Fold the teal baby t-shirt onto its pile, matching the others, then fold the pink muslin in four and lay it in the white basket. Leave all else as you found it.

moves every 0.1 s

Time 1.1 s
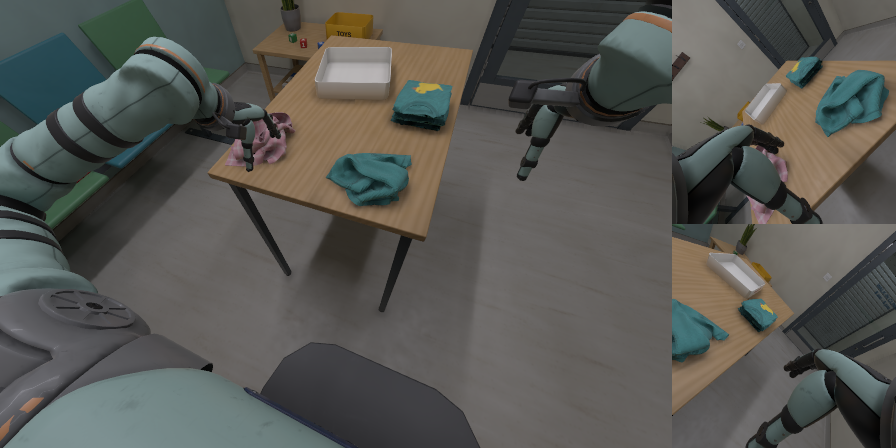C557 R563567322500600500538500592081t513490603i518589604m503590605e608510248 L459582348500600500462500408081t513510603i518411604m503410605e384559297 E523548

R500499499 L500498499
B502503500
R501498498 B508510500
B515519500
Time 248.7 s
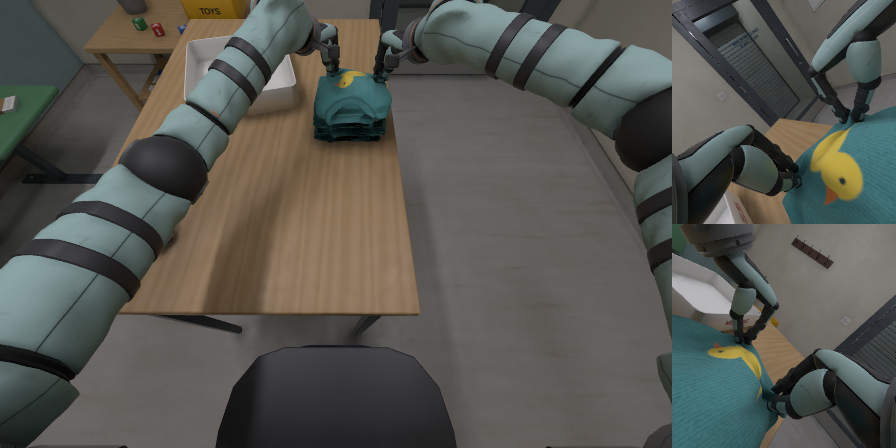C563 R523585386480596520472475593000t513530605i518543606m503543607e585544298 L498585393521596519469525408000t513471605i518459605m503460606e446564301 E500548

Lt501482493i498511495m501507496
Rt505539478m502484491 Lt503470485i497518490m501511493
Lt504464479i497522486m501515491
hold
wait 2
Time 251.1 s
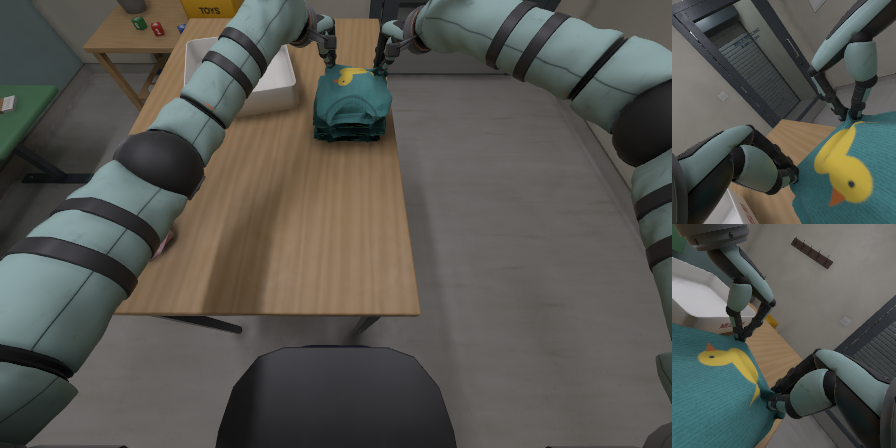C563 R523582388480596519472475593000t513530605i518543606m504543607e583543298 L497582393521596519469525408000t512466604i518463604m503460606e445562301 E500548

R498498505 L496498499
R498498504 L496498499
R498498504 L496499500
R498498504500500500500 L496499500
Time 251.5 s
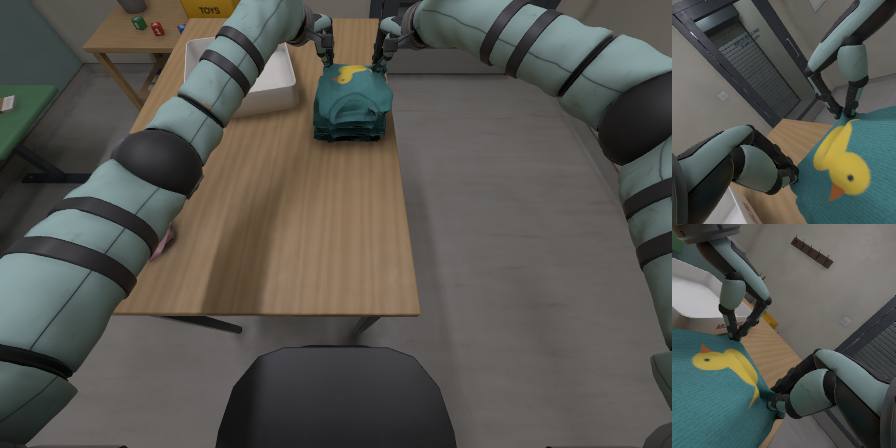C563 R522582391480596519472475593000t513530605i518543606m504543607e580544299 L496582394521596519469525408000t512466604i518463604m503460606e445562301 E500548

R498499504 L496498499
R498499504 L496498499
R498499504 L496499500
R499499504 L496499500
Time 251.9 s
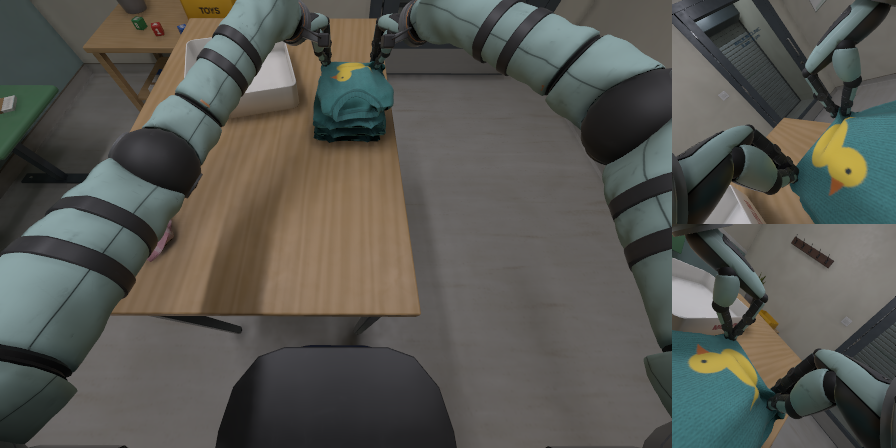C563 R522582393480596519471476593000t513530605i518543606m504543607e576544300 L494582394521596519469525408000t512465604i518463604m503460606e444562301 E500548

R499501501 L497501498
R499503498 L499503497t506469481
R500505497 L500504496
R500504497 L500504496
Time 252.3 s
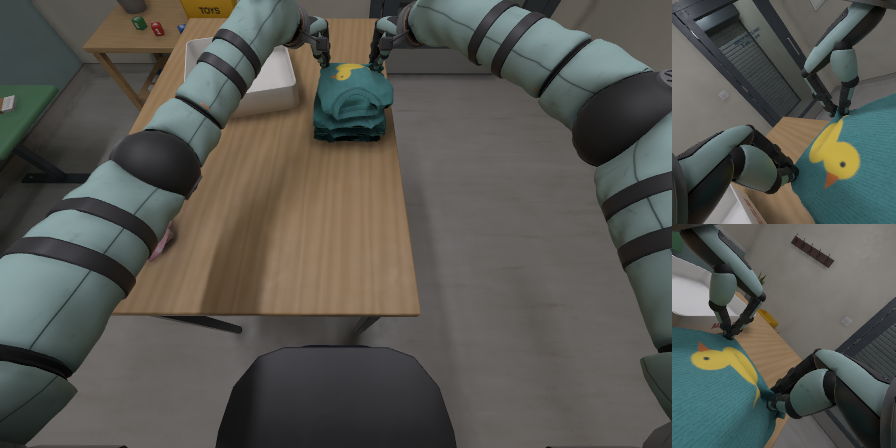C563 R521584394480596519471476593000t513530605i518543606m504543607e575545300 L494584394521596519469525408000t511463603i518463604m503459607e444563300 E500548

R500502497 L499502497
L499500498
hold
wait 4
L499498497
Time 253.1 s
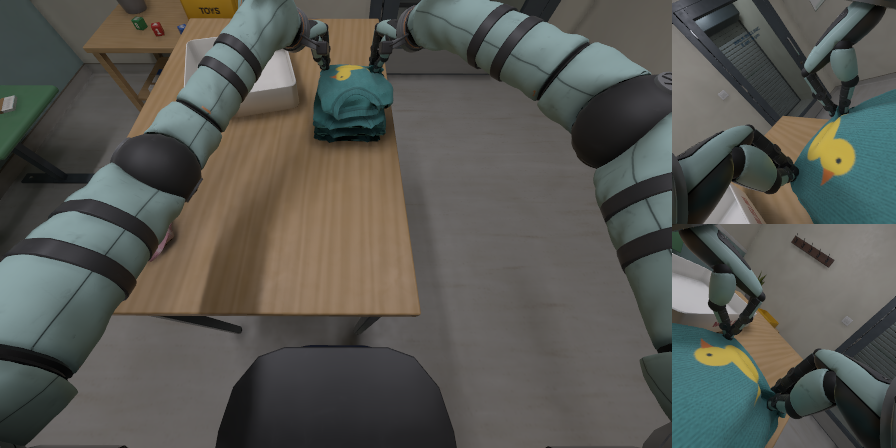C563 R521585394480596519471475593000t513530605i518543606m504543607e575546300 L494585394521596519469525408000t511463603i518463604m503459607e444563300 E500548

hold
hold
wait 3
R499499497 L499498498
R499499496
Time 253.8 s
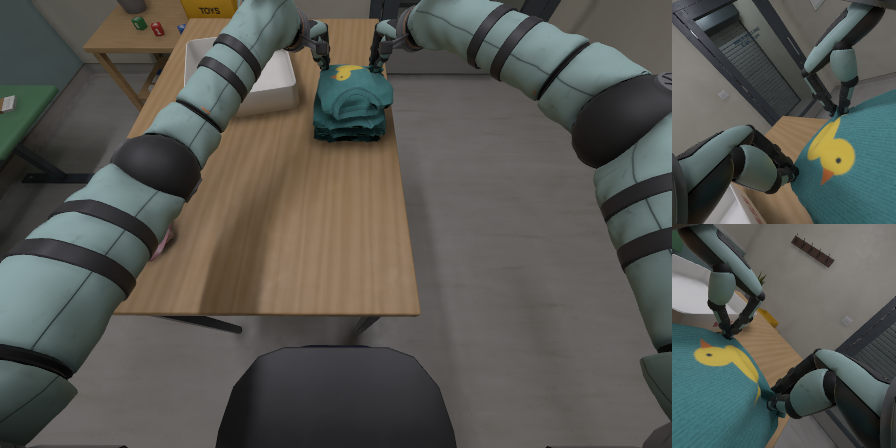C563 R521585394480596519471475593000t513530605i518543606m504543607e575546300 L494585394521596519469525408000t511463603i518463603m503459607e443564300 E500548

R500498495 L498498499
R500498495e500498500
R499498495
R499498495 L499498498
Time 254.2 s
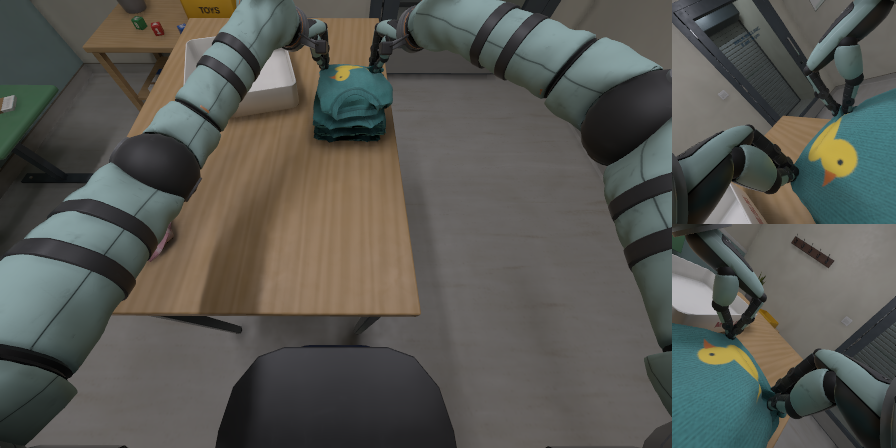C563 R521585393480596519471475593000t513530605i518543606m504543607e577544300 L493585394521596519469525408000t511463603i518463603m503459607e443563300 E500548

R500498495 L499497498
R500498495
R499498495 L499498498
R499499495 L498498498
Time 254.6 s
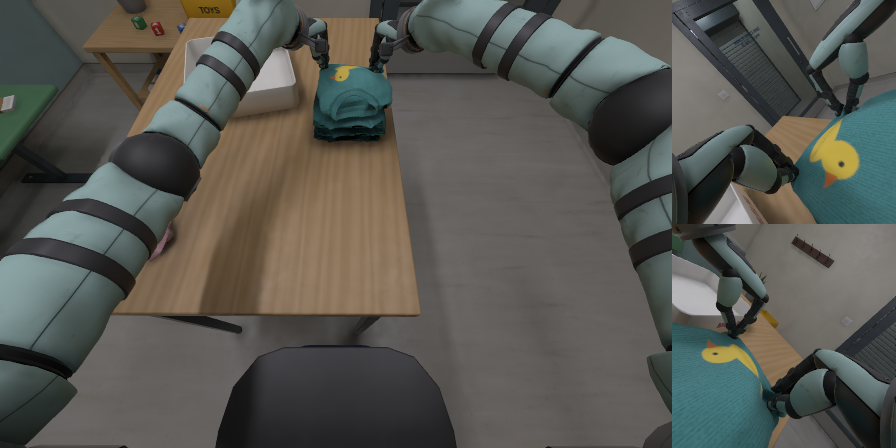C563 R521584392480596519471475593000t513530605i518543606m504543607e578544300 L493585394521596519469525408000t511463603i518463603m503459607e443563300 E500548

hold
L499498498
R500498498
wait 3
Lt506471483
Rt504534482i497480489m501488492 Lt505476487i497515491m501511492
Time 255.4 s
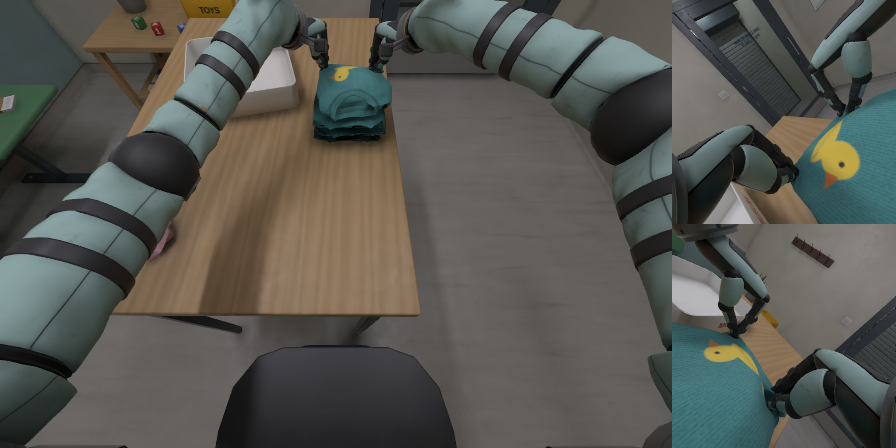C563 R521584391480596519471475593000t513530605i518543606m504543607e579544299 L493584394521596519469525408000t511463603i518463603m503459607e443563300 E500548

R500498499t501514494i499496497m500501497 L499498499t503494497i500499499m500497497
R500498500t500493499i499514501m500517500 Lt502515501i500480502m500484499
Rt500485499i499518500m501518499 Lt502522502i500476502m500479500
R499498500t500482500i499520499m501518499 L500497498i500480501m500483501
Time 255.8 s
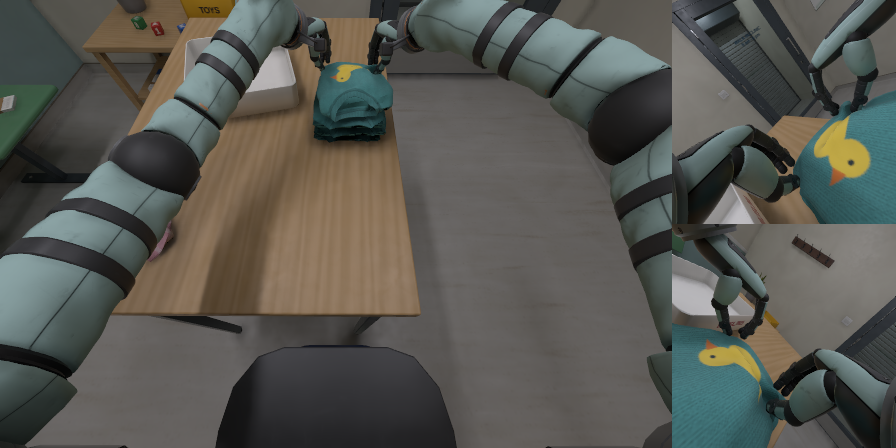C563 R521584392480596519471476593022t513523604i517556606m503558606e578544300 L493584395521596519469524408019t512476604i518445605m503444606e443563300 E500548

R499497500t499488500i500511499m501508499 L499497499t500512501i500489500m500490500
Rt499493500i500504500
R500498499t500496500m500499500
R500497500t500497500i500499500 L499497499
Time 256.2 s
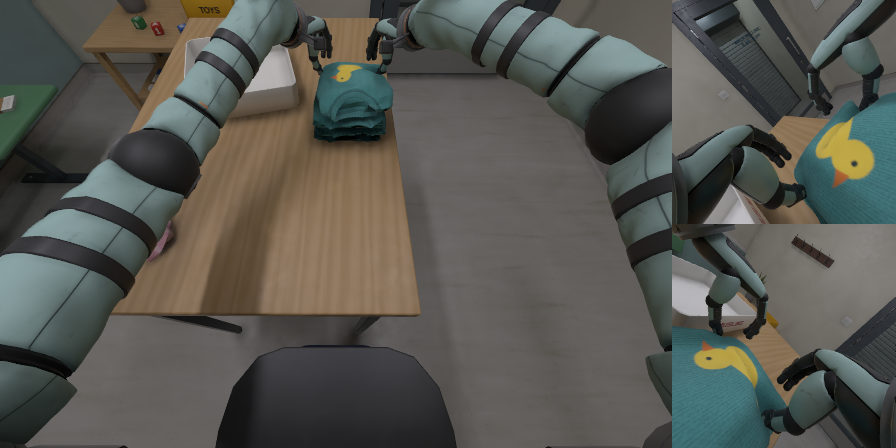C563 R521584392480596519471476593037t513514604i517563606m504563605e577544300 L493584395521596519469525408033t512484605i518438605m503437606e444562301 E500548

R500496501 L499496500
R500496501 L499496499
R500496501t500502500 L500496499
R500496501 L499495500
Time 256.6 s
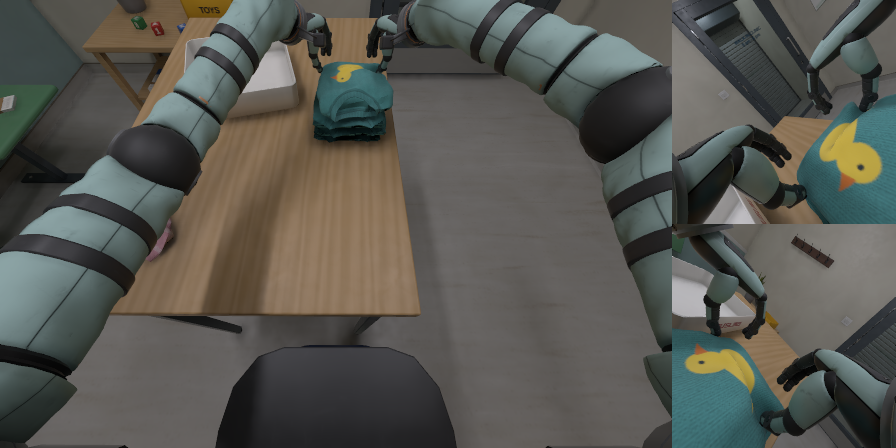C563 R521583394480596519471476593037t513514604i517563605m504563605e576544300 L493583396521596518469524408034t512484605i518438605m503437606e445561301 E500548

R500495501t500503500 L499494499
R501491499502500500500 L498491497503499500500
R503486496505501500500 L496487495505499500500
R504484495506501500500 L495485493505499500500
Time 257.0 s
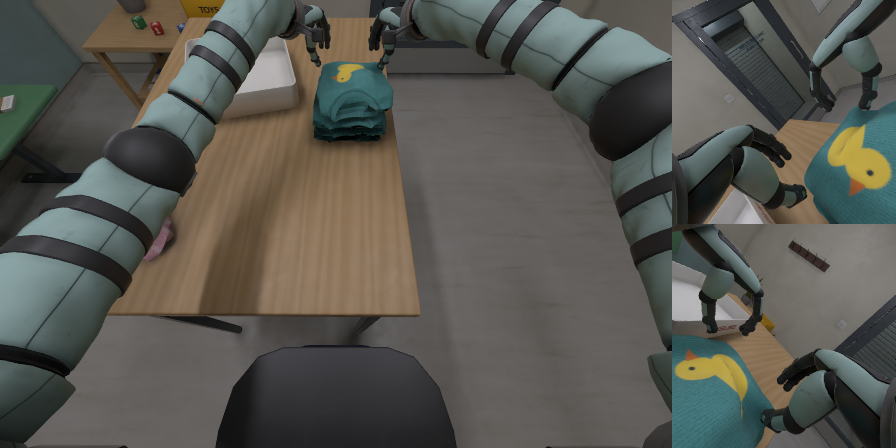C563 R522579394480595524472471592035t513516604i517563605m504563605e577543300 L492579396521595523470529409034t512484605i518438605m503437606e443562301 E500548

R504484495505501500500 L496485493505499500500
R504485496505501500500 L496484494505499499500
R504485496505501500500 L495485494505499499500
R506485492506501500500 L495486492506500500500
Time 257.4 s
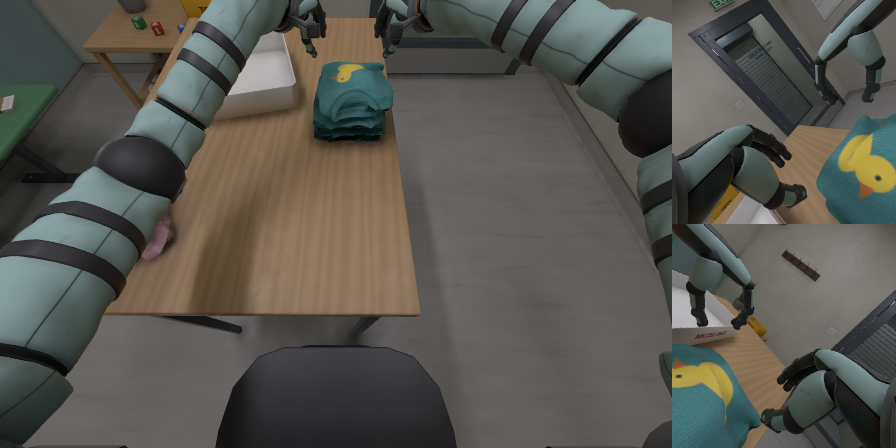C563 R524573393481593531474464590034t513516604i517563605m504563605e582540298 L490573394521593531472536411034t512484605i518438605m503437606e438564300 E500548

R506486489506500499500 L495486488506500501500
R507486488506500499500 L495485486506500501500
R507486487506500500500 L494485487506500500500
R507486487506499500500 L494486487506500500500
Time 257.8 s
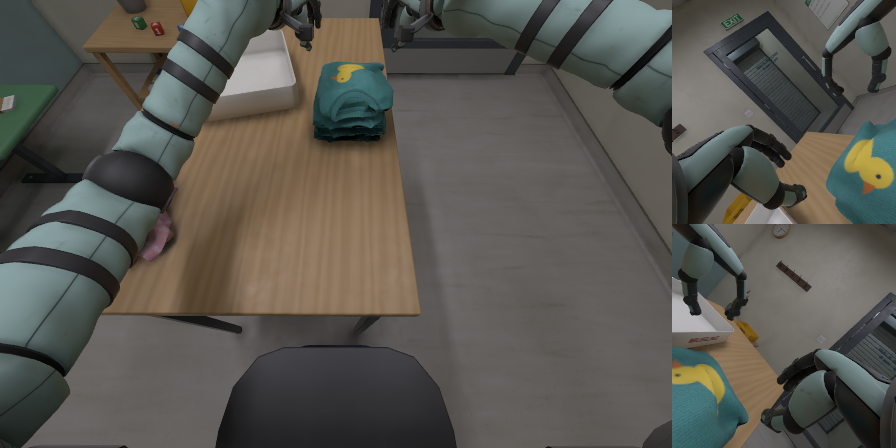C563 R528567389482590540473456586034t513516604i517563605m504563605e590538295 L487567389520590540471544415034t512484605i518438605m503437606e432569298 E500548

R506486489506499499500e512495493 L494487488506500501500
R504491493 L497491492
hold
hold
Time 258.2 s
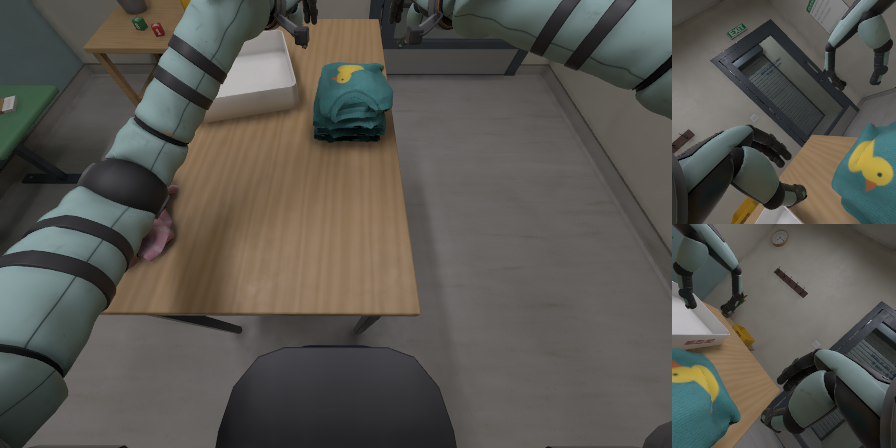C563 R529565387482588544472453584034t513516604i517563605m504563605e594537293 L486565387519588543471547417034t512484605i518438605m503437606e429571297 E500548

hold
hold
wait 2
R499498498 L500498499
R499498498
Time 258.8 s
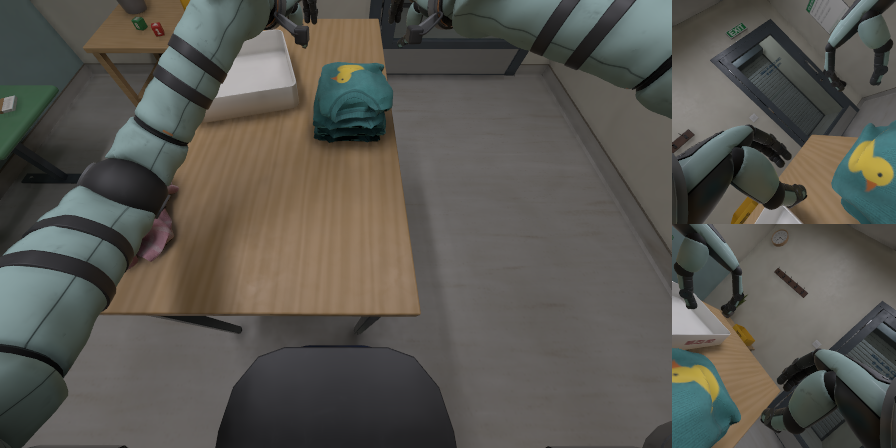C563 R529564387482588544472453584034t513516604i517563605m504563605e594537293 L486565387519588543471547417034t512484605i518438605m503437606e429570297 E500548

hold
hold
Rt504502501i501503500m500501500
Rt523513499i501516500m500511502
Rt540531489i503535494m500532501
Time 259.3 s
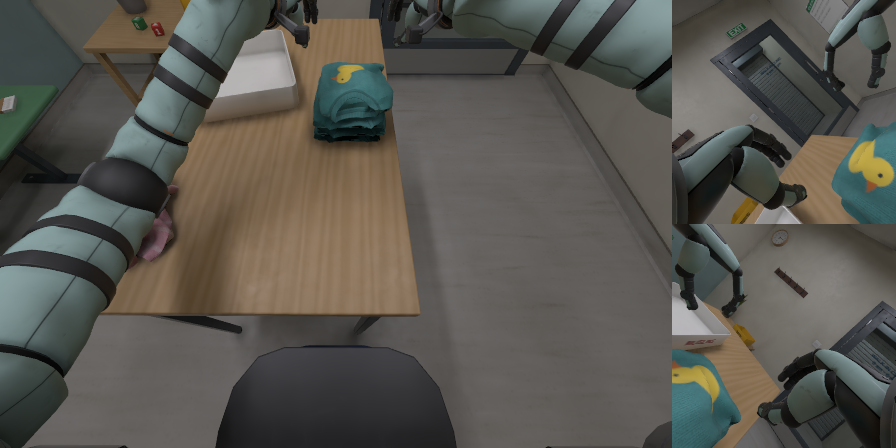C563 R529564387482588544472453584035t519518605i518567606m504565606e594537293 L486565387519588543471547417034t512484605i518438605m503437606e429570297 E500548

Rt541547474i504548481m500550492
Rt519555463i503538480m500550482
Rt496545467m500531484
Rt488527480i501509492
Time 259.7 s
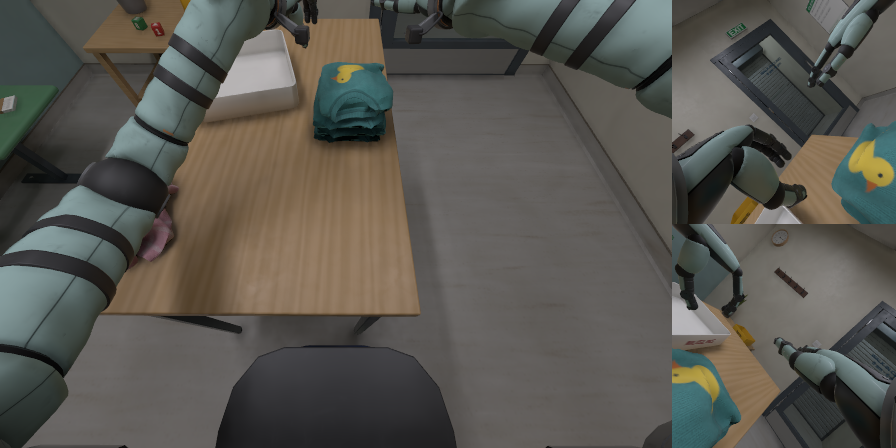C563 R529564387482588544472453584027t555579568i522616586m503622592e594537293 L486565387519588543471547417034t512484605i518438605m503437606e429570297 E500548

Ri501506494m500508492
Rt494504498
R498501494500502499500t496502500
R495506486499504497500
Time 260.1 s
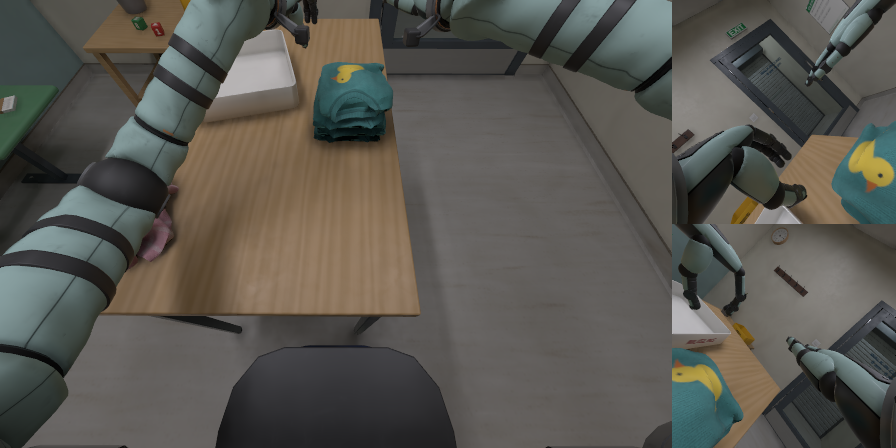C563 R529565385484588544473453584026t547586564i522621582m503628586e594537293 L486565387519588543471547417034t512484605i518438605m503437606e429570297 E500548

R493509482499505495500
R492510480499506495500t499501499
R492511480499506495500
R493511480499506495500
